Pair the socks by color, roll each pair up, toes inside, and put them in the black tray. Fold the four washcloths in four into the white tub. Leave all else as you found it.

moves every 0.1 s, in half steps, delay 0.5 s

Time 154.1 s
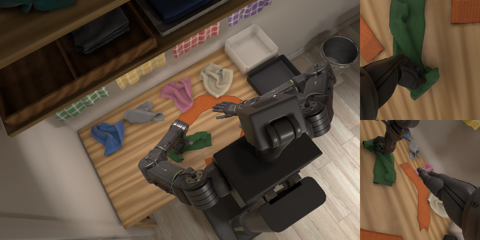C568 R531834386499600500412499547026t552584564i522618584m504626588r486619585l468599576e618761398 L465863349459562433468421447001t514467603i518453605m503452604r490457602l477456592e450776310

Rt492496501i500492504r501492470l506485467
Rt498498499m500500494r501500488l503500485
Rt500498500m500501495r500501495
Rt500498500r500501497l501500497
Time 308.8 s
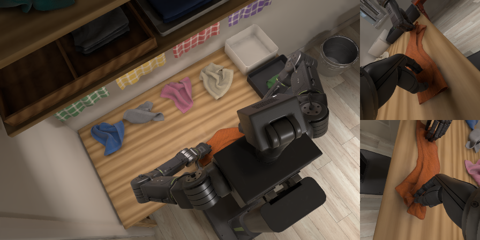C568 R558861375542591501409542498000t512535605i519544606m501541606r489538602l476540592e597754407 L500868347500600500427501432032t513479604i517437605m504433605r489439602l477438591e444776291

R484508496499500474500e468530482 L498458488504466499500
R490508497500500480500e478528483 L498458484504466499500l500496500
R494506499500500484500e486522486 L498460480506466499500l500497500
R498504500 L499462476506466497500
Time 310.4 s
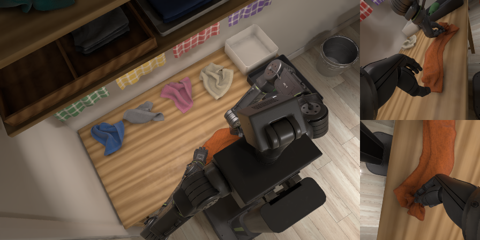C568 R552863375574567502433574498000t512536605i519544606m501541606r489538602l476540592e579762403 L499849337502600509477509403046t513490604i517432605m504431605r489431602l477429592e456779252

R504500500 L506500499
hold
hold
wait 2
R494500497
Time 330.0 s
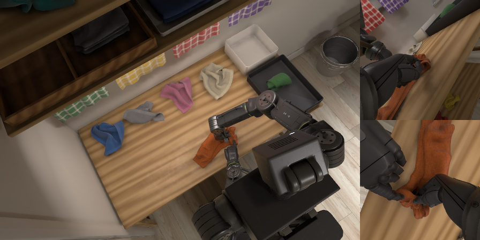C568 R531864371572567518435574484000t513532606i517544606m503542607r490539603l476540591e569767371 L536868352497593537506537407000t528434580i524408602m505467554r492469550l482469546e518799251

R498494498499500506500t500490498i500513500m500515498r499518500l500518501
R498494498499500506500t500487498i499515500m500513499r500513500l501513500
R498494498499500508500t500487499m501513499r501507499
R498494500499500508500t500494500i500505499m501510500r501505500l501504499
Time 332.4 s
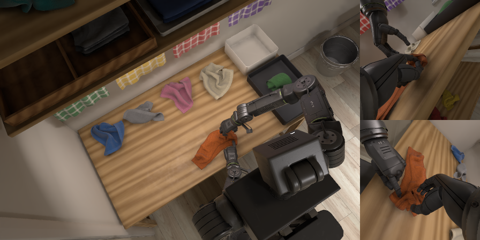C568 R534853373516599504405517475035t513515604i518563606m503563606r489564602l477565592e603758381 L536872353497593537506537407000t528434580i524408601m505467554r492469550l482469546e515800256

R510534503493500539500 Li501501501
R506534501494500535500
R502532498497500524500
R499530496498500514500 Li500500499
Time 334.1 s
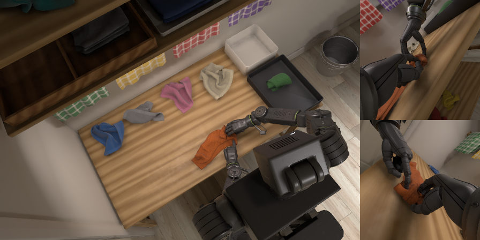C568 R538867375468594491409467476033t513517604i518563605m503563605r489561602l477563592e617783357 L536872353497593537506537407000t528434580i524408602m505467554r492469550l482469546e515800256

R497500496496500514500t500504499 Li499501500
R494500497496500518500t500505499i500495499m500497499r500497500l500497500
R494502497496500520500m500497499
R496502498495502524500t500505499i500495499r500498500l500498500
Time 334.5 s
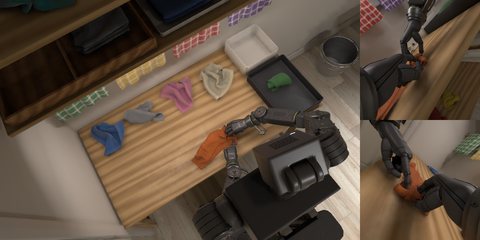C568 R537867375465593491410464476013t514531602i518555604m503557604r489556603l477557592e616784356 L536872353497593537506537407000t528434580i524408602m505467554r492469550l482469546e515800256

R497500496495502524500t501505499i499495499m500497500r500498500l500498500 L498498498
R495500495t501506498i499495499 L498488498500498500500
Ri500494499r500498500l500498500 L499476494i501501501e498498484
R494498497500500502500t501506498m500497499 L502464482500496500500e490498469
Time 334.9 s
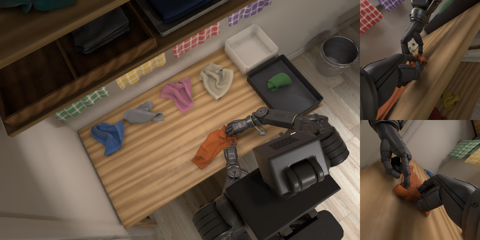C568 R536867375456589488414455477008t513533602i518552604m503554604r489552603l477553592e614786354 L536872353497593537506537407000t528434580i524408602m505467554r492469550l482469546e515800256

R494496497t501506498i500494498r500498500 L506458470i501500500e487498458
R494494497i499493498l500499500 L509464459500496500500e494496451
R494494497t501507498 L508476455i500499499
L507488459
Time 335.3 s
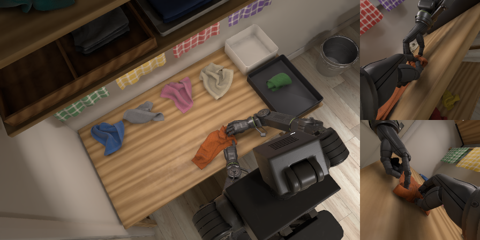C568 R535867374446583486420444479005t513534602i517552604m503551604r489549603l476551592e609789351 L536871353497593537506537407000t528434580i523408602m505467554r492469550l482469546e516800255

R498498498m501498500r500499500l501499500 L506494467502498500500
Ri500493498m501497500 L502498480
Rl500499500
Rt501507498m500497499r500499500l500499500
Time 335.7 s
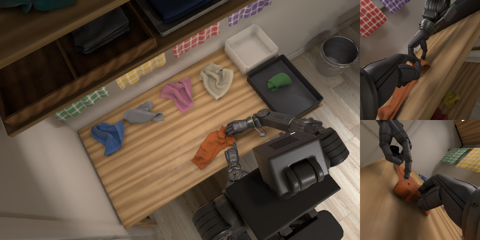C568 R534867374446583486420444479004t513534602i517551605m503550604r489547603l476549592e608789351 L537865348496593537508537407000t528434580i525409602m505467554r492469550l482469546e514799249

Ri500492498l500499500
Rt501508497m500497499r500499500l500499500
R500498498500498498500t501509497r500499500l500499500
R498494498503498492500i499492497m500496499r500499500l500499500
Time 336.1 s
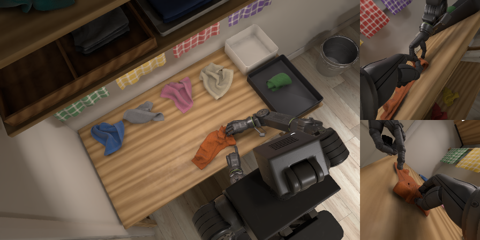C568 R534866374446583486420444479003t513534602i517551605m504550605r489547603l477548592e608789351 L538864343496593537509537408000t528434580i524408602m505467554r492469550l482469546e515798243

R496488498506498487500i499491497l500499500
R493482495509496477500r500499500l500499500
R491476493512496469500
R487474492514494466500t501510496
R485474490514494466500
R483476490514494466500
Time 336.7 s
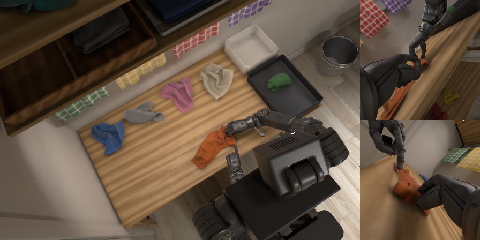C568 R534866374447584486419445478003t513534603i518550605m504549605r489545603l477547592e609789351 L538864343496593537509538408000t528434580i524408602m505467554r492469550l482469546e515798243

R481478490512496465500
R479480489513496463500r500499500e469440573 L497498496500498500500
R477482487513494463500e450436574 L493498493
R477484487515494464500l500499500 L489498491500496500500
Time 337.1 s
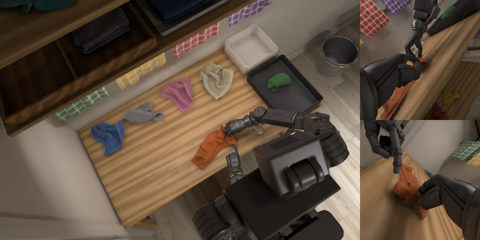C568 R533864374460591490413458474003t513534603i517550605m504548605r489544603l477546592e616784356 L538864343496593537509538408000t528434580i524408602m505467554r492469550l482469546e515798243

R478486485514494466500 L485498488500494500500
R478488485513496463500 L483498488500492500500
R477492487513496463500 L483498488
R475494487515496464500e432492510 L483498488500494500500
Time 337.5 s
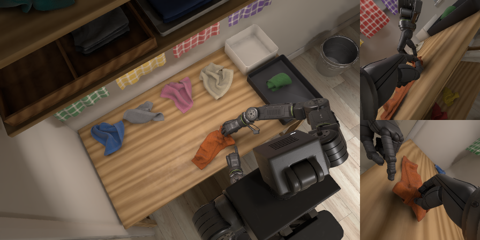C568 R531860373480598497407480468002t513534603i517550605m504548605r489544603l477546592e614775367 L538864343496593537509538408000t528434580i524408602m505467554r492469550l482469546e515798243

R473496487515496464500 L483496488500494500500
R473498487515496464500 L481496490500492500500
R473500487515494464500 L481498490500492500500
R474500485515494464500m500497499 L483498490500492500500
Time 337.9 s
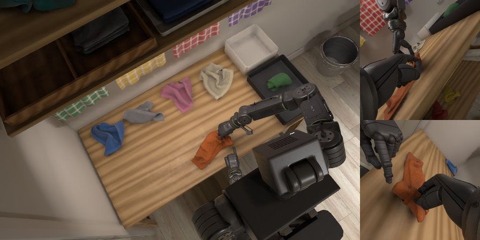C568 R528858371501600506407503464002t513534603i517550605m504548605r489543603l477545592e604766377 L536864341495593537512537408000t528434580i524408602m505467554r492469550l482469546e515798241

R474504485515494464500 L483498488500494500500
R474506485515494464500 L485498488500494500500
R476508485515494464500t501511496 L485498490500494500500
R478510483515494464500 L489498493
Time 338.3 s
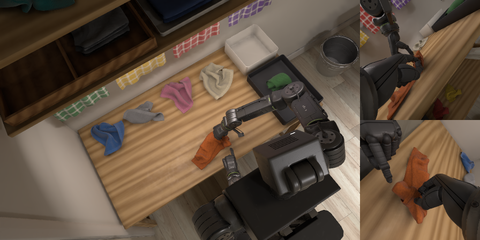C568 R524857369525596516412529463002t513534603i517549605m504548605r489543603l477545592e592765378 L532863339493593537516537408000t528434580i524408602m505467554r492469550l482469546e515797239

R480512483515494464500 L493498493502496500500
R484514486514494466500m500497499 L497498496
R487516488514496469500
R491514491511496477500i500491498
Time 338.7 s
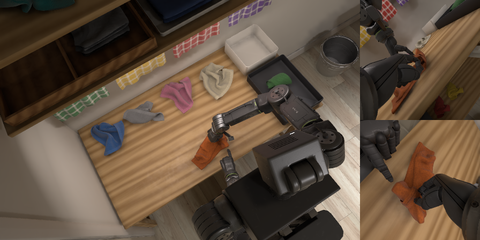C568 R520858367544586525422550463002t513534603i517549605m503547605r489543603l477545592e578766375 L529863338492593536519537409000t528434580i524408602m505467554r492469550l482469546e514797237

R495510491508496483500
R499506496505498489500i500491497r500499500
Rt501513496m500496499l500499500
hold
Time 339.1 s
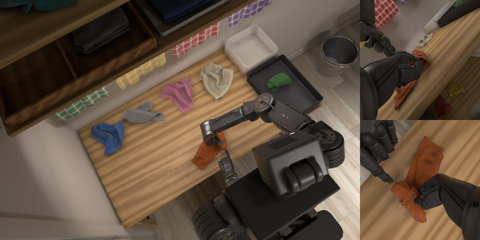C568 R517860365561572534436569466002t514533603i517549605m503547605r489543603l477545592e563768367 L528863337491593536522538410000t528434580i524408602m505467554r492469550l482469546e514797236

hold
Rt500513495i499490497r500499500l500499500
Rm501495498
Rt501514495
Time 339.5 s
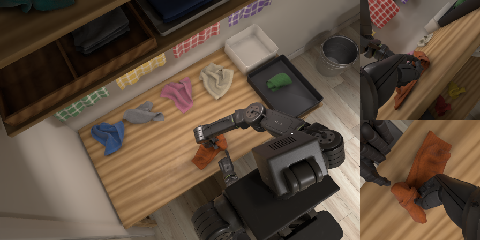C568 R516862364568563539446578469002t514533603i518548606m503547605r489543603l477545592e555770359 L527863337491593537522538410000t528434580i524408602m505467554r492469550l482469546e514797236

Rr500499500l500499500 L500496504
L497492510
Ri500489496 L493492521
Rm500495498 L490496529
Ri499489496 L488504533
L490512533
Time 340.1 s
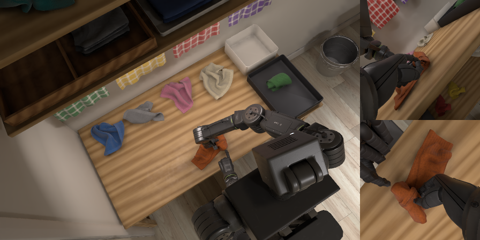C568 R516862364569561539447579470002t514533604i517549606m504546605r489541603l477543592e555770358 L528863337491593537522538410000t528434580i524408602m505467554r492469550l482469546e514797236

Rt500515494 L490522529
L495526524
L496530516
L497530508
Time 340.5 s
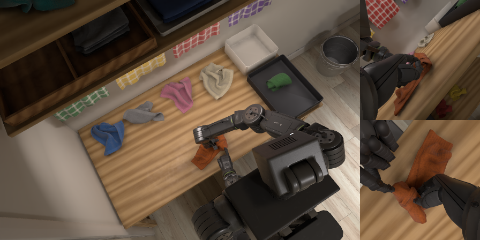C568 R516862364569561539447579470002t514533604i519549606m504547606r489541603l476542592e555770358 L526862341491593537522538410000t528434580i524408602m505467554r492469550l482469546e514797239

L500526504
R500498498500500502500t501514494 L500520502
R500496498498500504500t500508497i500494498m500499499r500504500l499504501
R500494498497500506500t499496499i500503499m500507499r500509500l499509501
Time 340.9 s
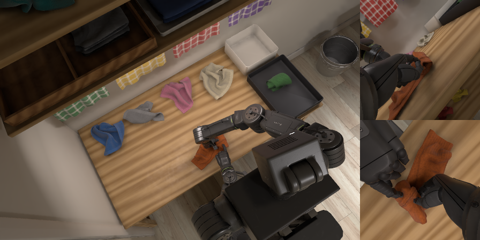C568 R516862364569561539447579470002t514533604i517549606m503546606r489541603l476542592e555770358 L524866346491593537522538410000t528434580i524408602m505467554r492469550l482469546e514798244

R502494498495500507500t499488500i500509499m500511499r499519501l500515500
R502494498495500507500t499487500i500510499m500511500r500514500 L502500498
R500494498495500509500t499489501l501506499
R500494498497500508500t500496500i500503500l501505500
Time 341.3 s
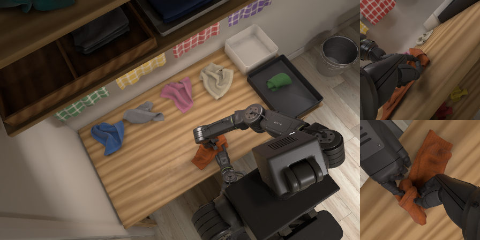C568 R516862364568562539446579469002t514533604i517549606m503546606r489541603l476542592e555770358 L524870347491593537522538410000t528434580i524408602m505467554r492469550l482469546e513799248

R500494498497500510500
R500494498495500509500t500501500i500499500m500499500
R500494498495500509500m500499500
R500494498495500509500t500497500i500503500m500503500r500504500l500504500
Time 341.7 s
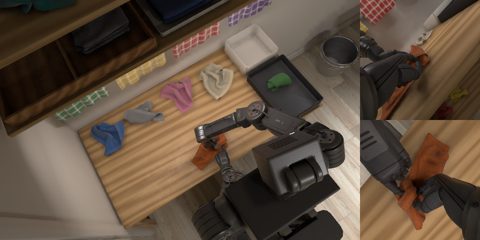C568 R515861364565566537443575467023t513522604i517558605m503558605r489558603l476557592e557770361 L524871347491593537522538410000t528434580i524408602m505467554r492469550l482469546e513799249

R496490498493500511500t500492500i500508500m500508500r500508500l500508500
R495486495490500517500t500493500
R497476496485500526500
R500468496482500534500
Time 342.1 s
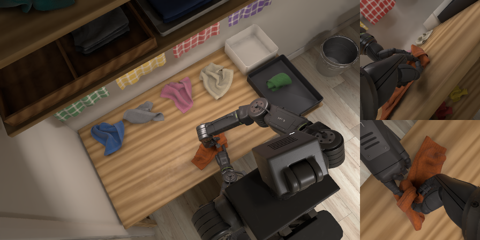C568 R515860364562570536439571465026t513520604i517559605m503559605r489559602l477561592e560769364 L524871347491593537522538410000t528434580i524408602m505467554r492469550l482469546e513799249

R512464501479498538500
R521464507477498537500
R529470512477498539500
R534476514477500539500
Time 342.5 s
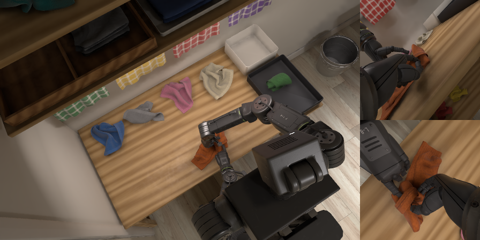C568 R514859363556577532434564462040t512513604i517566605m503566605r489566603l477568592e563768367 L524871347491593537522538410000t528434580i524408602m505467554r492469550l482469546e513799249

R538484515477500539500
R540492515477500537500
R538502515477500537500
R536512515477500539500
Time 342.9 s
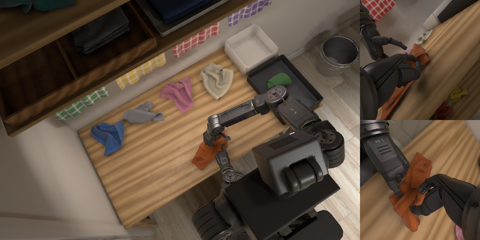C568 R515854363540589523424546455041t512513604i517567605m503566605r489566602l477568592e577766374 L524871347491593537522538410000t528434580i524408602m505467554r492469550l482469546e513799249

R531522514479500540500
R525530511479500540500
R517534506479498540500
R512536503479498540500
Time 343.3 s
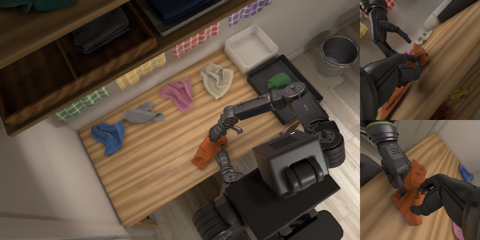C568 R521851366515599508416517449041t512513604i517567605m503566605r489566602l477568592e594765378 L524871347491593537522538410000t528434580i524408602m505467554r492469550l482469546e513799249

R506538501481498538500
R504538499484500532500
R500536498491500521500
R499532496
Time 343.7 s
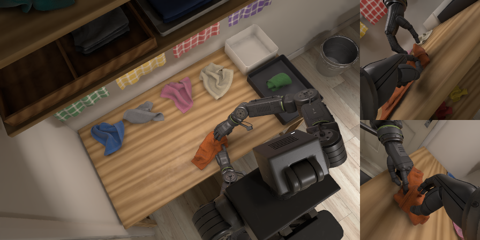C568 R525855368492599493415489449041t512513604i517567605m503566605r489566602l477568592e606771373 L524871347491593536522538410000t528434580i524408602m505467554r492469550l482469546e513799249

R497526496500500504500
R499518496
hold
hold
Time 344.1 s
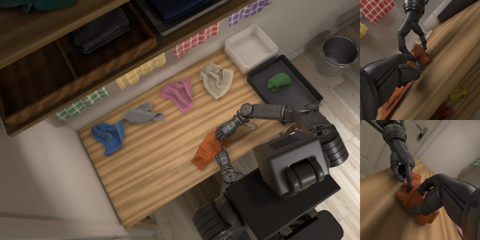C568 R526862368471594481420466451041t512513604i517567605m503566605r489566602l477568592e606781363 L524871347491593536522538410000t528434580i524408602m505467554r492469550l482469546e513799249

hold
hold
hold
R498500498t500499500
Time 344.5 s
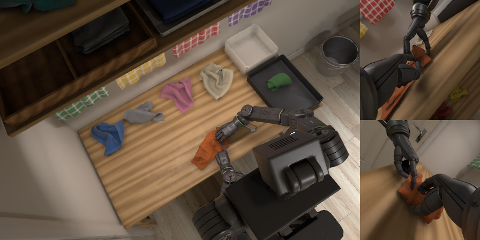C568 R526866368468593480421463451041t512513604i517567605m503566605r489566602l477568592e601785359 L524871347491593537522538410000t528434580i524408602m505467554r492469550l482469546e513799249

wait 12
Rt500499500
hold
Rt500499501
hold
hold
Rt499498500
Rt499501500i500498500m500498500r500498500
R499502496502500498500t500505499m500499500r500495500l500495500
R497504496502500496500t500511498i500495500m500498500
R495504495500500498500t501517496i500492499m500496499r500496500l500495500
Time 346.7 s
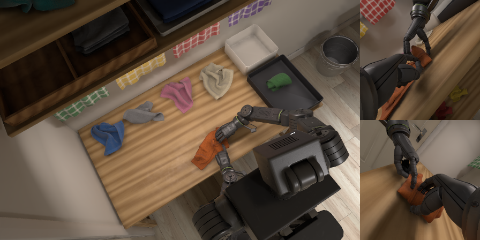C568 R526866368469593481421463451041t513513605i517567605m503566605r489566602l477568592e601785359 L524871347491593537522538410000t528434580i524408602m505467554r492469550l482469546e513799249

R495500495498500504500t501514497i500492499m500495499r500497500l500497500
R497500496497500508500t501510498i500494499m500495499r500496500l500496500
R497500496495500511500t501506499i500495500m500496500r500496500l500496500
R497500496493500511500t500505499i500495499m500496500r500496500l500496500
R495500495492500513500t500505499i500495499m500496500r500496500l500496500
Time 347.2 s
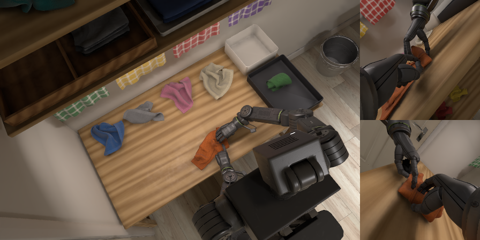C568 R525867368470593481421465451031t513520604i517563605m503565605r489562603l477564592e601785359 L524871347491593537522538410000t528434580i524408602m505467554r492469550l482469546e513799249

R497500496490500515500i500495499
R497502496490500517500t501505499m500497500r500497499l500497500
R497502496490500517500i500495500m500497500
R497500496492500515500i500495499r500497500l500498500
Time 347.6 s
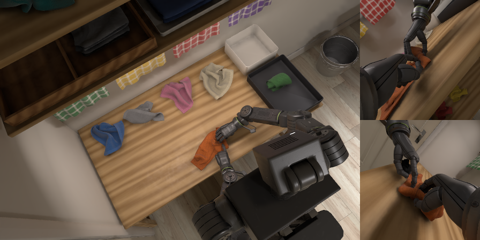C568 R525867367465591479422460452014t514531602i517557605m503559604r489558603l477559592e599786358 L524871347491593537522538410000t528434580i524408602m505467554r492469550l482469546e513799249

R495498495495500511500t500505499i500494499m500497500l500498500
R495498495t500506498m500497499r500497500l500497500 L500498498
Rt501507498i500494498m500497499 L500488496
R497500496t501507498m500497499r500498500 L501476492500498500500
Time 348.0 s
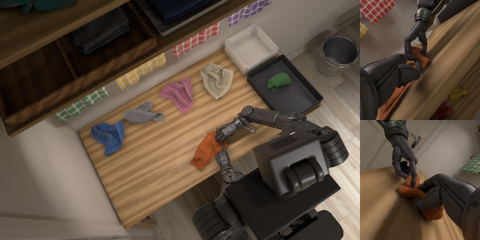C568 R524867367459587474426451454010t513533602i518555604m503556604r489555602l477556592e594787356 L524871347491593537522538410000t528434580i524408602m505467554r492469550l482469546e513799249

R497496494 L505464478
R495492493 L508460465500496500500
R497492494i499493498m500497499r500498499l500499500 L512466453
R497492496 L513478447500496500500
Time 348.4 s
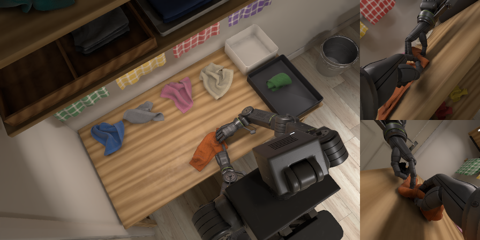C568 R523867366452583470430444456008t513533602i518553605m503554605r489552602l476552592e586787354 L524871347491593537522538410000t528434580i524408602m505467554r492469550l482469546e513799249

L510490453
L509496463
R498494500505500495500 L505500478
R496490498508498487500e548492516 L503500488
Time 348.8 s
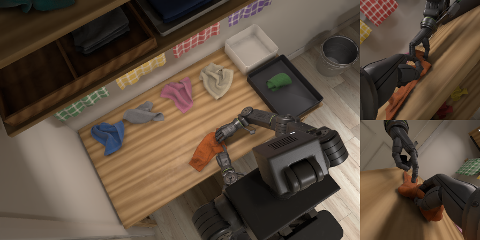C568 R522866366452583470430444456007t514534602i518554605m503553605r489551603l477552592e587788354 L525865343490593536523537410000t528434580i524408602m505467554r492469550l482469546e515798243

R497482496515498480500e565484526
R495478491517498476500t501507497e563478532
R497482492514498482500
hold
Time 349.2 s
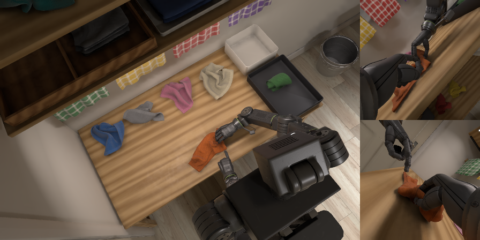C568 R522866365452583471430444456007t514534602i517554605m503553605r489550602l476551592e589788354 L527863336490593536525537411000t528434580i524408602m505467554r492469550l482469546e516796236

hold
R498498498
hold
hold
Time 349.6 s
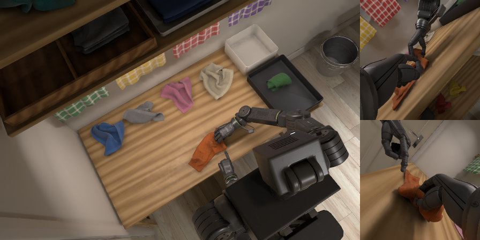C568 R521863365463590478424457451007t514534602i517553605m503553604r489550602l476551592e598786358 L527863335490593536525537411000t528434580i524408602m505467554r492469550l482469546e516796235

hold
R497490496507498489500
R491484493515498478500
R485478490522496470500
R484478486522496468500 L498500498500498500500
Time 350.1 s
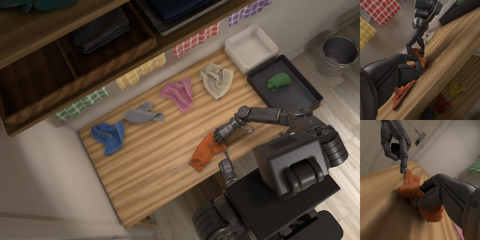C568 R521863365466592479423460450007t514534602i517553605m503552604r489550602l476551592e600784360 L527863335490593536525537411000t528434580i524408602m505467554r492469550l482469546e516796235

R482480484524496469500 L499498496
R482482484524496471500 L497498494500496500500
R480484483522498470500e449444550 L495498489500496500500
R480486483522498468500 L494500487500494500500
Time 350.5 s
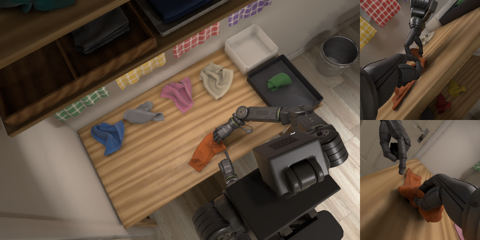C568 R520862365471594483422466448007t514533602i517553605m503552604r489550602l476551592e602782362 L527863335490593536525537411000t528434580i524408602m505467554r492469550l482469546e516796235

R480488483522498468500 L492500485500494500500
R478492483522496468500 L490498487500492500500
R478494483522496468500 L492498487
R478496483522496468500 L492498487502494500500
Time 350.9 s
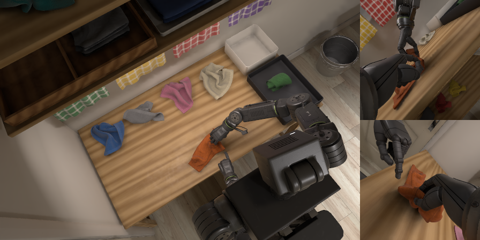C568 R518858363491600498419492442007t514533602i517553604m503552604r489549602l476551592e599775371 L527863334489593536526537411000t528434580i524408602m505467554r492469550l482469546e516796235

R478496481524498469500 L492498485502494500500
R478498481524498469500 L492498485500492500500
R476500483524498469500 L494498485500492500500
R478504481522496468500 L494498487500492500500
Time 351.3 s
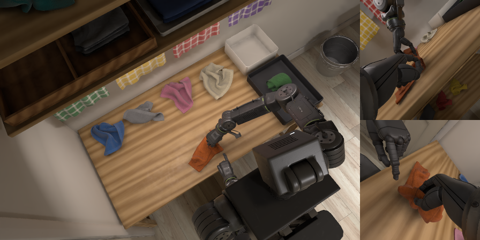C568 R515857360510599512421515441007t514533602i517553604m503552604r489549602l476551592e588766377 L525863332488593535530537412000t528434580i524408602m505467554r492469550l482469546e517795233

R478506481522496468500 L494498487500494500500
R480508481524496467500 L493498489500494500500
R480512481524496469500 L495500489
R482514484524496469500 L497500492500496500500
